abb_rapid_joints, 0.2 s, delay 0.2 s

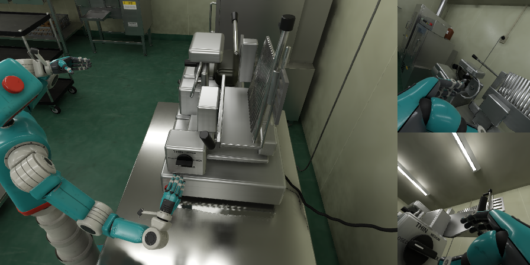R joints 24 23 55 70 117 -81 -67, 349 -348 243, 79 61 -8, 21 -16 96, 50, tips 10 1 82, 14 61 83, 3 61 83, -8 61 80, -19 62 71. L joints 97 45 -33 143 -123 92 -32, 282 51 486, 48 -87 -8, -87 -48 -1, 63, tips 10 8 81, 14 -69 82, 3 -70 83, -8 -70 80, -19 -69 68. Torso joints 405. Camera 101 -779 900, 46 58 -67, 78 -62 0
T_ROB_R: MoveAbsJ [24.1,23.4,54.7,69.5,116.6,-81.4,-66.5], vmax, fine, tool0;
T_ROB_R: g_MoveTo 49.6;
T_ROB_R: Set_thumb [9.9,1.1,82.3];
T_ROB_R: Set_index [14.3,60.8,83.0];
T_ROB_R: Set_middle [3.1,60.5,82.8];
T_ROB_R: Set_ring [-8.1,61.0,80.5];
T_ROB_R: Set_little [-18.5,61.6,70.9];
T_ROB_L: MoveAbsJ [97.4,45.2,-32.9,143.2,-122.5,92.2,-31.6], vmax, fine, tool0;
T_ROB_L: g_MoveTo 63.4;
T_ROB_L: Set_thumb [9.9,7.6,81.3];
T_ROB_L: Set_index [13.9,-69.4,82.1];
T_ROB_L: Set_middle [2.6,-69.7,82.7];
T_ROB_L: Set_ring [-8.3,-70.2,80.2];
T_ROB_L: Set_little [-18.6,-68.6,67.6];
Set_torso [405.4];

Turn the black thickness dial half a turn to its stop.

Stop;
